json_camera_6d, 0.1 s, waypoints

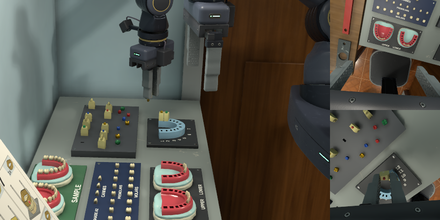R -33 -43 1309, -4 92 40, 60 -30 74, 16. L 61 -66 919, -4 92 40, -19 -40 90, 110. Base. Camera 580, 4 -92 -40
{"right": {"position": [-0.033, -0.043, 1.309], "rotation": [-0.800, -0.268, 0.536, 0.598, -0.299, 0.743], "gripper": 0.016}, "left": {"position": [0.061, -0.066, 0.919], "rotation": [-0.981, 0.043, -0.187, -0.189, -0.400, 0.897], "gripper": 0.110}, "base": [0.000, 0.000, 0.000]}

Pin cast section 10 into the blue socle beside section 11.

{"right": {"position": [-0.004, -0.037, 1.307], "rotation": [-0.896, -0.207, 0.394, 0.443, -0.343, 0.828], "gripper": 0.013}, "left": {"position": [0.061, -0.066, 0.918], "rotation": [-0.981, 0.042, -0.188, -0.189, -0.400, 0.897], "gripper": 0.110}, "base": [0.000, 0.000, 0.000]}
